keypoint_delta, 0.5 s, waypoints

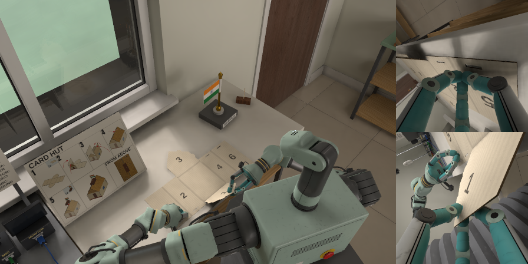R 134 1146 767, -77 32 -55, 63 55 -55, 0, tips 0 -7 146, 6 4 146, -5 5 146. L -69 1221 712, 39 74 54, -43 67 -60, 0, tips 0 8 146, 6 -3 147, -7 -3 147. Base. Camera 1239, 0 72 69, 100 0 0

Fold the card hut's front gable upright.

R435469567509518486561492439t500524483i472483474m528481473 L502492494489518485512483516t500481487i475515478m526515478
